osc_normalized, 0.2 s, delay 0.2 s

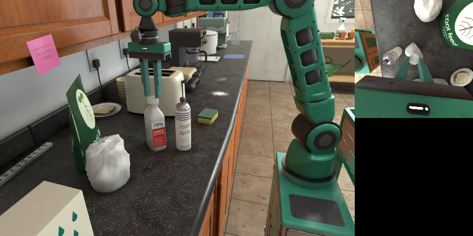R 802 81 207, 0 0 -100, 99 -14 0, 31. Camera 480 795 486, 29 -85 -43, -95 -30 -4

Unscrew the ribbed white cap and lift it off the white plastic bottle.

[0.001, -0.005, 0.002, 0.000, 0.000, 0.000, 0.19]
